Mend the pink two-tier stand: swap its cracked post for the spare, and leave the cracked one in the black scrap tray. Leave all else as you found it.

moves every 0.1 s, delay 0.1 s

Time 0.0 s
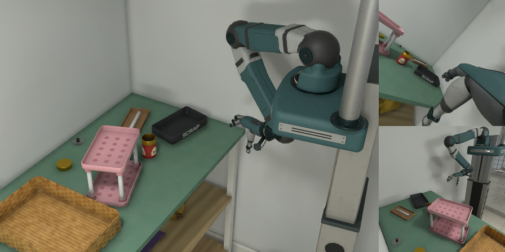C534 R543782644470588537452453574096t515488623i521606624m504606625e539686657

hold
B500500503
B500500510
B500500521
B500500532
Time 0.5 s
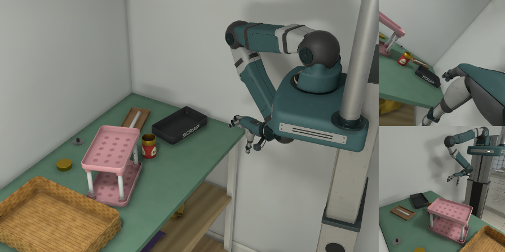C534 R542782643469588536450453573096t515488623i521606624m504606625e537686655

B500500541
B500500550
B500500559
R500500499 B500500566
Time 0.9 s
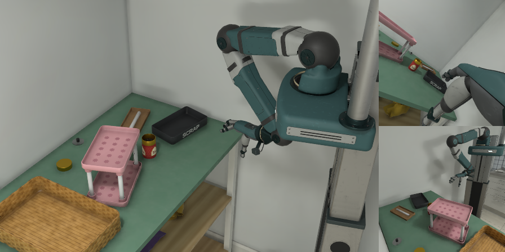C534 R534782634464588531440453565096t515488623i521606624m504606625e528686645

B500500572
B500500577
B500500581
R499500500 B500500583
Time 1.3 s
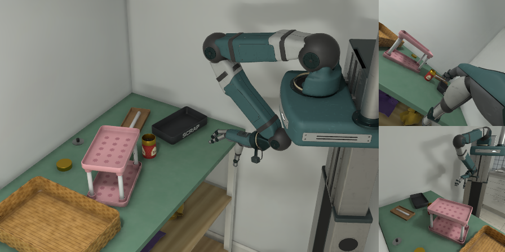C534 R525782618458588522428453550096t515488623i521606624m504606625e516686628

B500500584
B500500583
R500500500500500500500 B500500581
B500500579
